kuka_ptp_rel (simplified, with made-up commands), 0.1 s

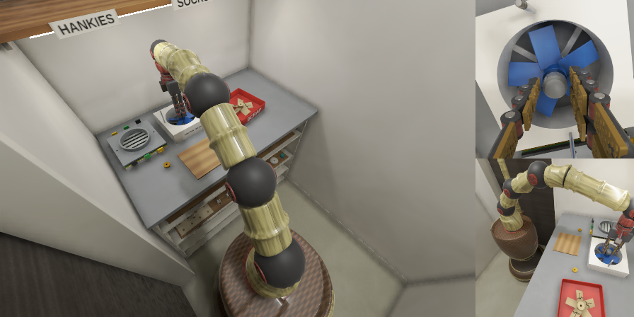R joints 10 42 12 50 0 76 -87, 792 -135 885, 0 0 -100, -98 22 -1, 37. Torso joints 29. Base. Camera 36 142 1512, 45 -39 -80, -65 -76 0

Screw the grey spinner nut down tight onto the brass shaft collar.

PTP_REL {A1 -0.01, A2 0.17, A3 -0.10, A4 -0.16, A5 0.03, A6 0.19, A7 -10.98}
